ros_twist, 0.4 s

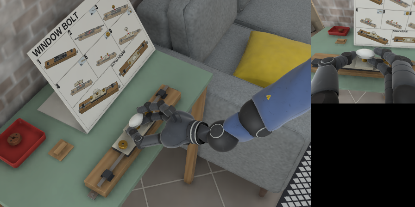R 643 -716 87, 87 -28 -41, -31 -95 -1, 38, tips 0 -29 176, 15 39 178, -15 24 176. Base. Camera 466 -67 992, 12 -62 -77, -98 -19 0

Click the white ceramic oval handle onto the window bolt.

twist: {linear: {x: -0.002, y: -0.002, z: -0.004}, angular: {x: 0.00, y: 0.00, z: 0.00}}
gripper: {position: 0.044}
thumb: {thumb_x: 0.000, thumb_y: -0.035, thumb_z: 0.009}
index: {index_x: 0.000, index_y: 0.049, index_z: 0.008}
middle: {middle_x: 0.000, middle_y: 0.013, middle_z: 0.002}
cmd_vel: {linear: {x: 0.000, y: 0.000}, angular: {z: 0.000}}
